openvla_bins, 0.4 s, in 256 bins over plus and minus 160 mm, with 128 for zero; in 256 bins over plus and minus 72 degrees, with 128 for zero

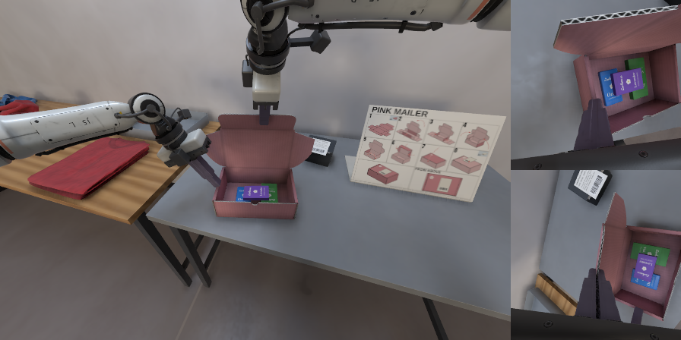R 24 -137 455, 2 32 95, -4 95 -32, 2. L -122 37 527, 44 65 62, 90 -28 -33, 0. Base. Head 0 40. Camera 1237, 0 -77 -64

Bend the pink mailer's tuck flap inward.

127 143 127 166 129 127 0 128 128 128 128 128 128 0 128 128 128 128 128
